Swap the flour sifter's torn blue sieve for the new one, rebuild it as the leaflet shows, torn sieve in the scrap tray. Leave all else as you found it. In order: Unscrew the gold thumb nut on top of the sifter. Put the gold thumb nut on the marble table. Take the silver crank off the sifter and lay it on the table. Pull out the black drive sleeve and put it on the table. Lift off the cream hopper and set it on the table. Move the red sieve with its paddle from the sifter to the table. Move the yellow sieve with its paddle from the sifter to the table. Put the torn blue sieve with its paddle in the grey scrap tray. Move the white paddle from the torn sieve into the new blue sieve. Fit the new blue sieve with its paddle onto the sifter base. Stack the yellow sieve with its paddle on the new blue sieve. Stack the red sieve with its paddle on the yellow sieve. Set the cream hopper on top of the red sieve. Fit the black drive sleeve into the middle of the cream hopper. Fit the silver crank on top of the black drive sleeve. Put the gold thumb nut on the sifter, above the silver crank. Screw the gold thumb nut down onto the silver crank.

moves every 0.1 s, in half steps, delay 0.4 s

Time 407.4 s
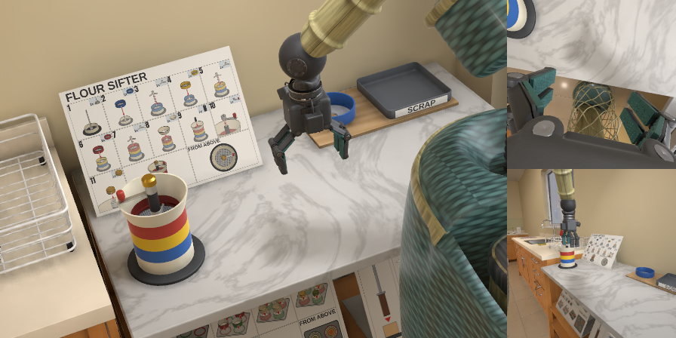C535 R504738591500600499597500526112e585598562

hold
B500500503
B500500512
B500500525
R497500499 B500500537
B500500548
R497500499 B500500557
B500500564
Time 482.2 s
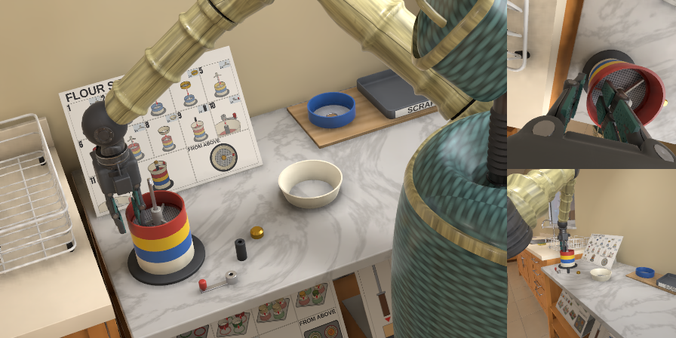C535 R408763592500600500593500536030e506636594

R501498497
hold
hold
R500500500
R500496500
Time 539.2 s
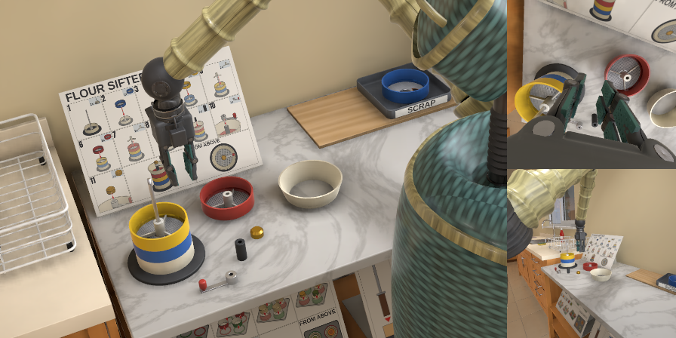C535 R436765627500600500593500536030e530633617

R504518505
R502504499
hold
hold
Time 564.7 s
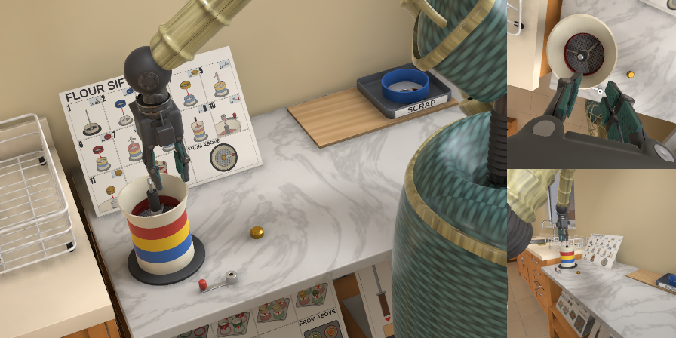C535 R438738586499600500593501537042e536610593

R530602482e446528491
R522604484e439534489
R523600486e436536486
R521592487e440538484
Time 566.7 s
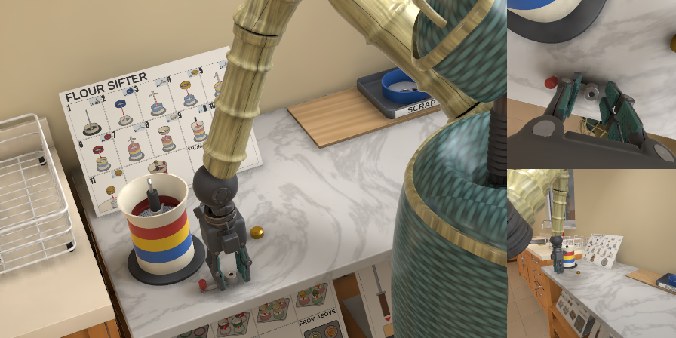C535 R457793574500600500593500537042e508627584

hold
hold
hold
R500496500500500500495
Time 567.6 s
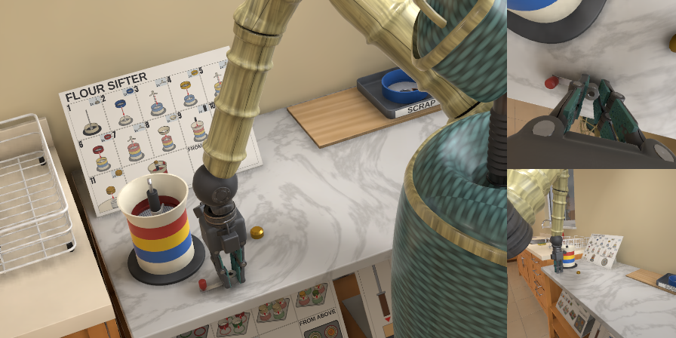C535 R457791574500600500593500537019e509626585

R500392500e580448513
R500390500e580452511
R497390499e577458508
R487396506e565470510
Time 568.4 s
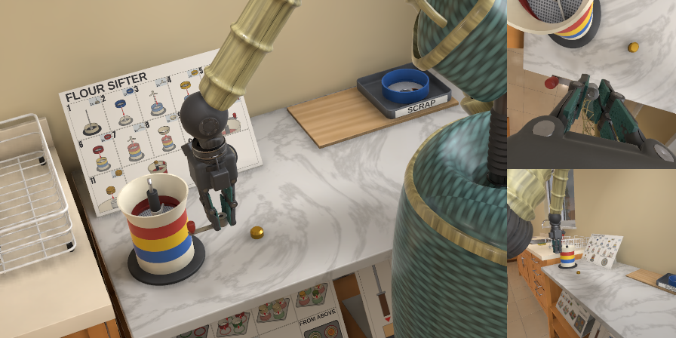C535 R456748575500600500593500537019e540605588

R409480556e454536520
R410492553e447542518
R415502549e446542516
R435508539e457536510
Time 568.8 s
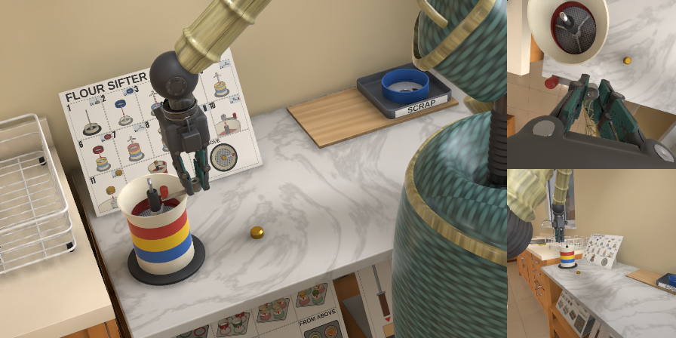C535 R442734584501600499593500537019e539608593

R458510525e472524505
R482506510e486512503
R496500501
hold
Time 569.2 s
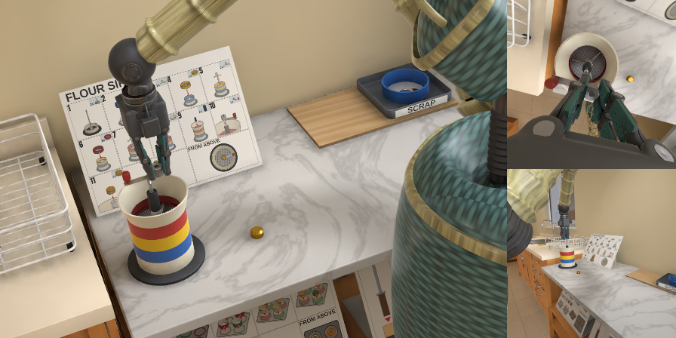C535 R424734595501600499593499537019e528617597

hold
R499510498
R501518497
R501522497
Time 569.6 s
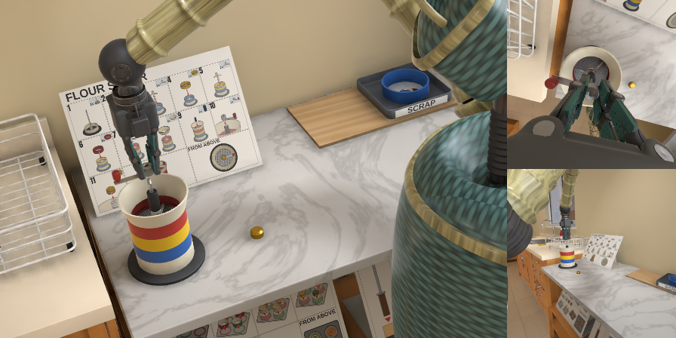C535 R422735597500600500593500537019e526619597

R499520498
R499520498
R502520499
R502520499
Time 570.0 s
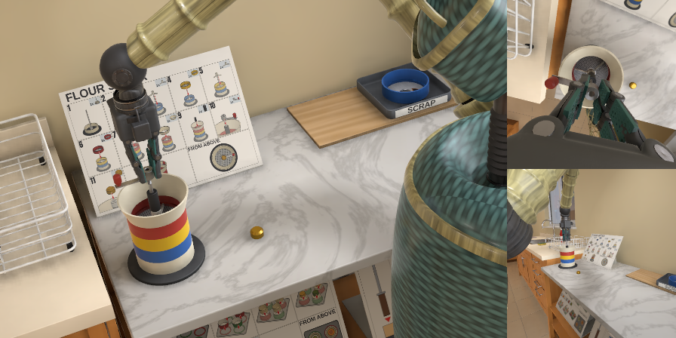C535 R422738597500600500593500537019e525620597

R502522499
R502532499
R500534500
hold
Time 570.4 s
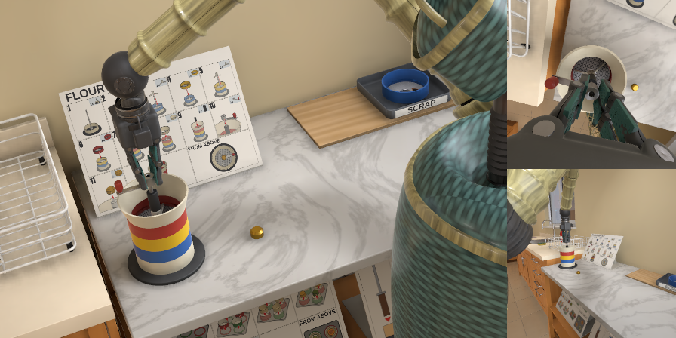C535 R422741596500600500593500537019e524621597

R502502499
hold
hold
R501500497500500500523
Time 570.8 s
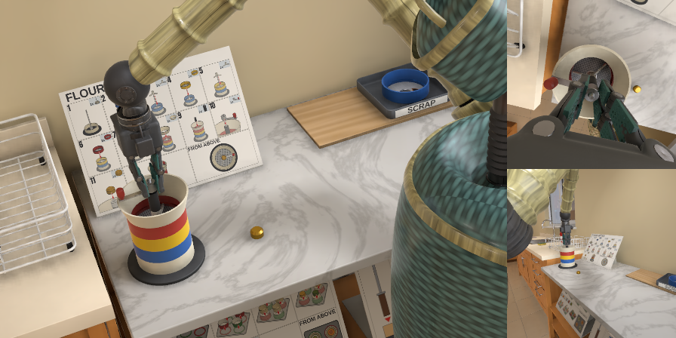C535 R422746597500600500593500537019e522623597

hold
hold
R500498500
R498496501
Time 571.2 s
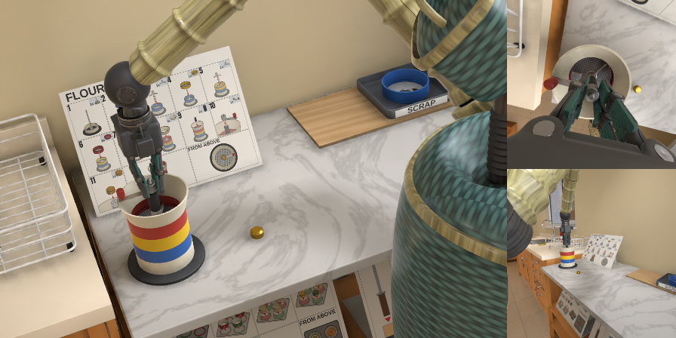C535 R422746597500600500593500537021e522622597

R500480500e508496504
R502460499500500500506e518488503
R507446502500494500500e526482502
R514446504500488500500e532480506
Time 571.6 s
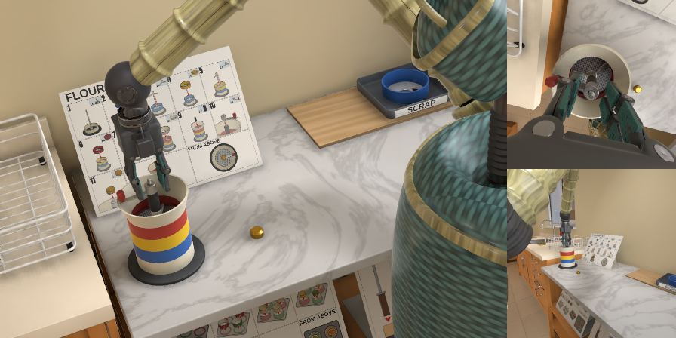C535 R422746596500600500593500537043e522622597

R525466506500478500500e536486520
R537488509500468500500e537494530
R544502511499464498500e539500533
R544500513499464498500e539502535
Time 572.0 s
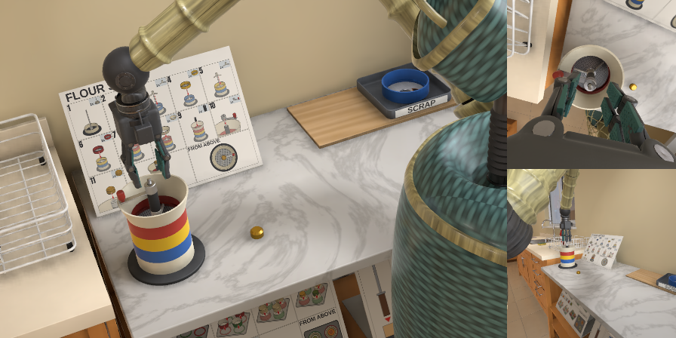C535 R423736597500600500591500541049e528619598

R542498511500466500500e541502535
R541500509500466500500e539502533
R543510509499464498500e535506535
R544520511499464498500e533512535
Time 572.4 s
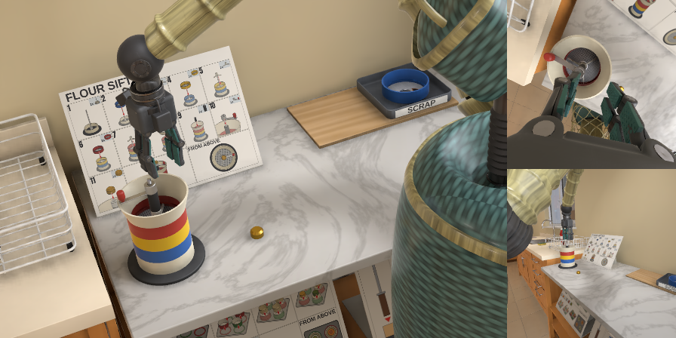C535 R432734599500600500578500563049e536618605

R544528511502464499500e531516536
R542528511502464499500e531516536
R539526510499464498500
R539532510499466498500
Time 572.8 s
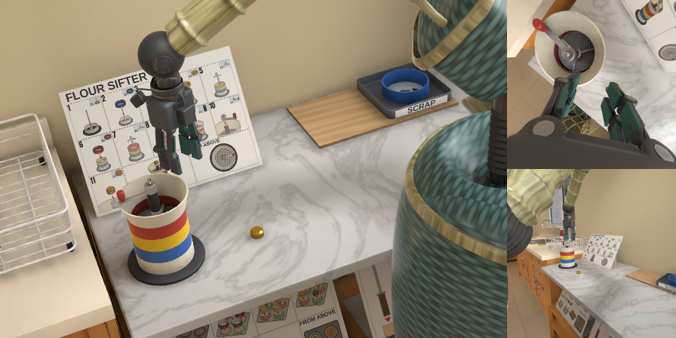C535 R442736602500600500558500582049e545619613

R541544509500466500500
R544556511500464500500
R546574512500464500500e513536540
R544588513499464498500e506544542
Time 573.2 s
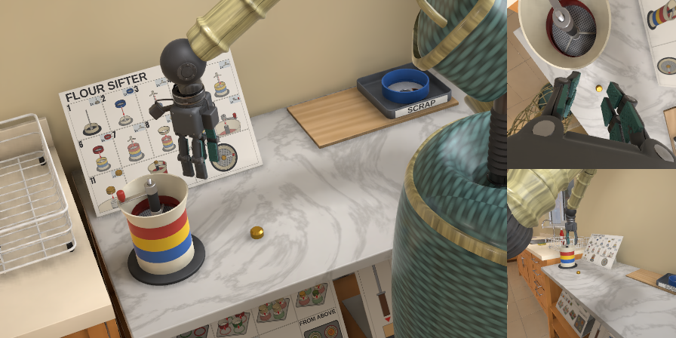C535 R451743604500600500534500594049e551623620

R542592511499464498500e500544538
R541590509500466500500e498542532
R542586507500466500500e498542530
R539580508500470500500e496540527
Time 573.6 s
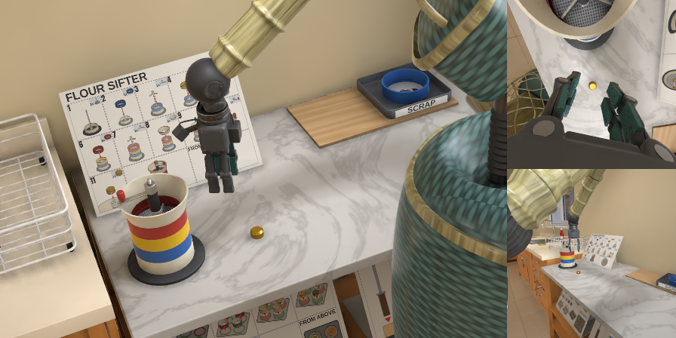C535 R460759607500600500506500600049e554630629

R525564506500480500500e491532518
R513544502500488500500e489520510
R504520499e493510504
hold
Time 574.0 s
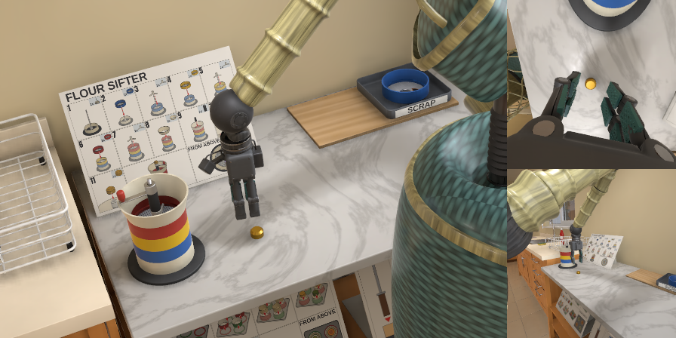C535 R469778609500600500481500598049e553640636

R500500500
hold
hold
hold
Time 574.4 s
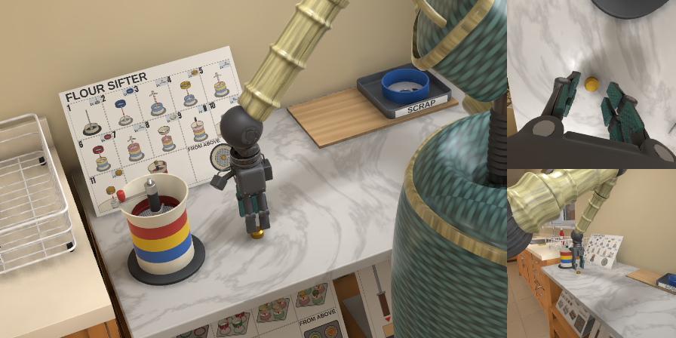C535 R471784609500600500476500597049e552643637

R500516500
R500534500
R500542500
R500536500e480518503
R499520498e489512504
Re496504501
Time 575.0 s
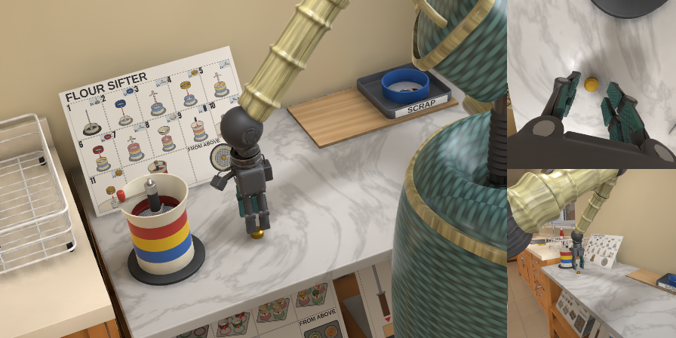C535 R471787609500600500476500597049e549645637

hold
R500500500500500500474
hold
hold
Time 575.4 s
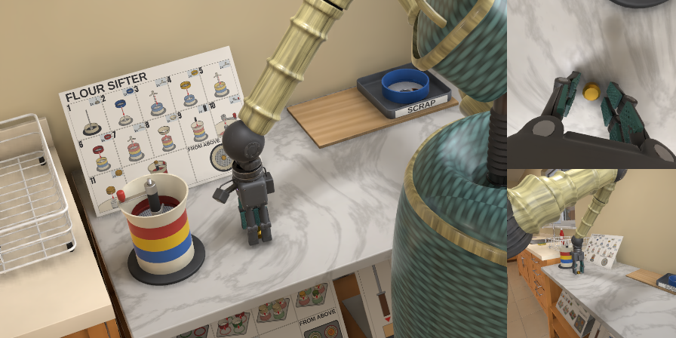C535 R471793609500600500476500597049e546647637

hold
hold
hold
R500496500500500500494
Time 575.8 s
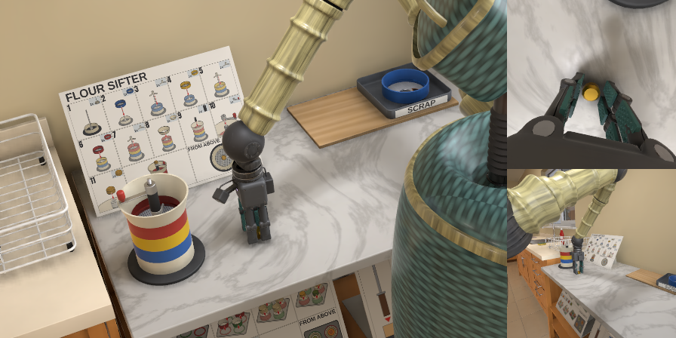C535 R471793610500600500476500597027e547647638

R499478498
R495456497500498500500
R485430494502488499500e530474496
R474412492502478499500e533474497
R463402489500470500500e528474495
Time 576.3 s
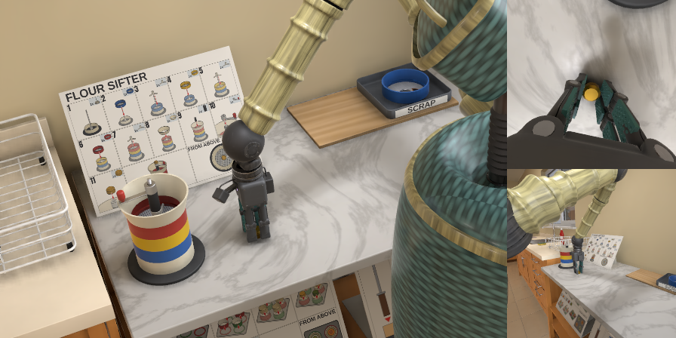C535 R471792610500600500476500597027e548646637

R458402489500466500500e521478495
R456402487500466500500e516482492
R456402487499466498500e509484490
R453402486499464498500e501486489
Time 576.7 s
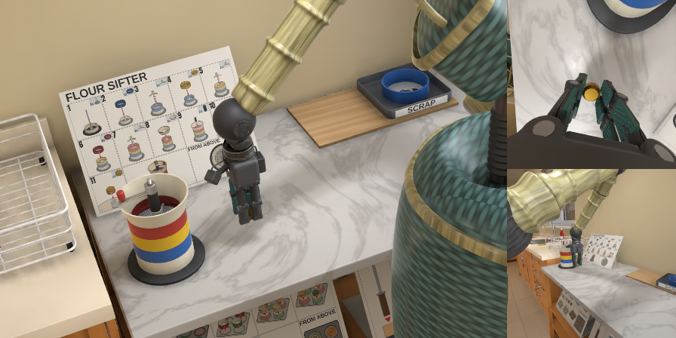C535 R466774608500600500461500592027e554640636

R449408486500462500500e494488489
R453434486500464500500
R458454487500464500500
R458466489500462500500
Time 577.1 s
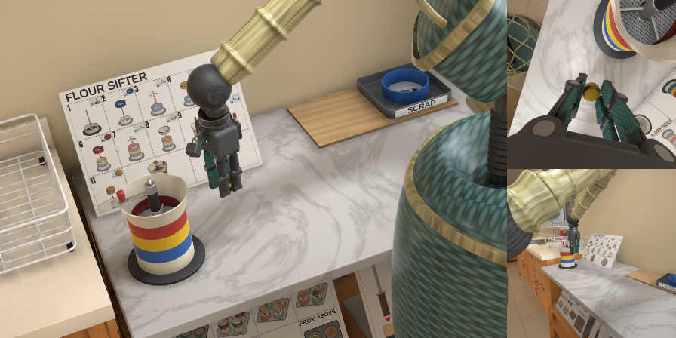C535 R456752606500600500438500579027e556636634

R456470487500464500500
R455472486500464500500
R455476486500464500500e470516498
R456482487500464500500e468520500
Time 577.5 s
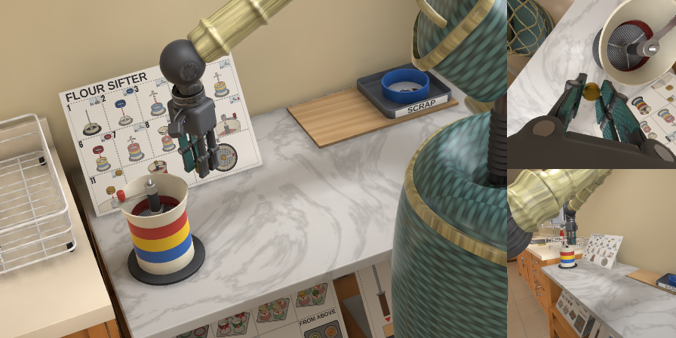C535 R446740603500600500418500558027e552636632

R454490490500462500500
R454496488500462500500
R455498486501464502500
R458502487501466502500
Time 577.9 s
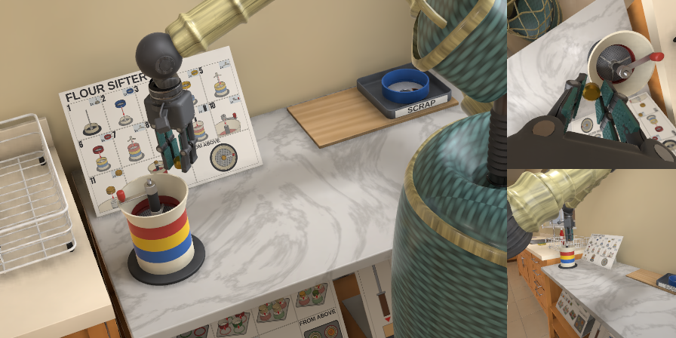C535 R436734600501600500406500533027e545639631

R463504489498468501500
R472508491498474501500
R481508494501484502500
R491504497
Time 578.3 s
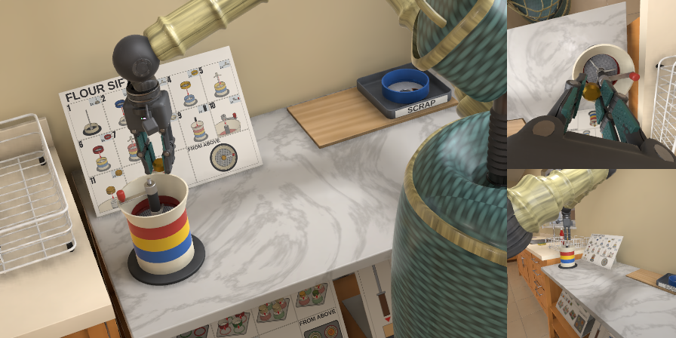C535 R426734598500600500400500506027e537643629

hold
R500500500500500500500
R502500499
Re499506504
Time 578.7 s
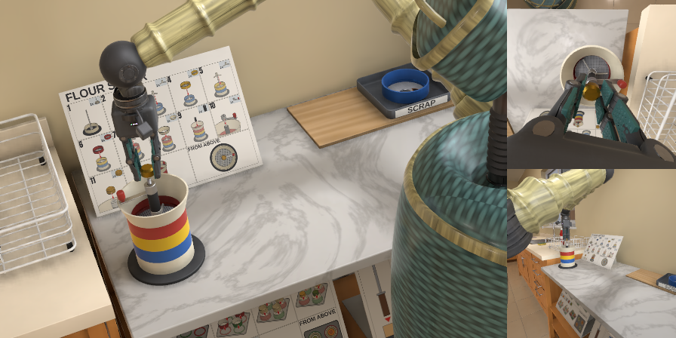C535 R422735597500600500400500492027e532646629

hold
R498504501
R498514501
R498520501
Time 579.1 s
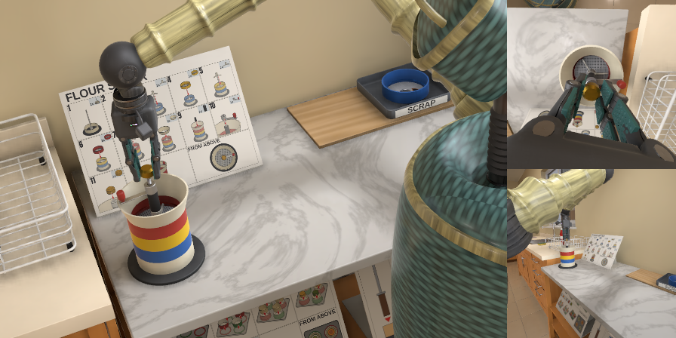C535 R422735597500600500400500492027e532646629

R500520500
R500514500
hold
hold
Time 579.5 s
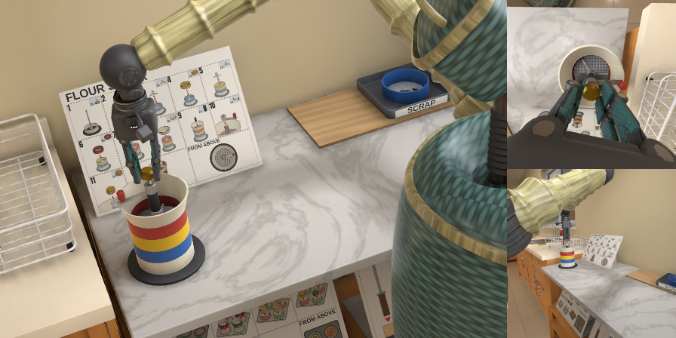C535 R422738597500600500400500492027e532647629

R499498498
hold
R499498498500524500500
R499498498500566500500e496478482
